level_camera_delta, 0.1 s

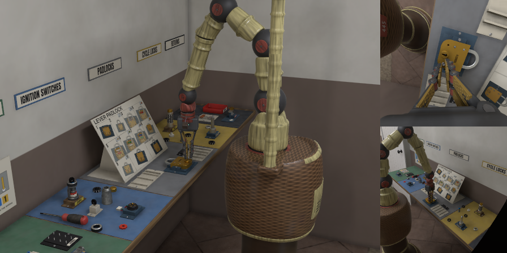R -11 835 1970, 1 100 -1, -100 1 10, 8. Base. Camera 892, 0 34 94, 100 0 0

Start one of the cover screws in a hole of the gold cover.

R500501500500500500498
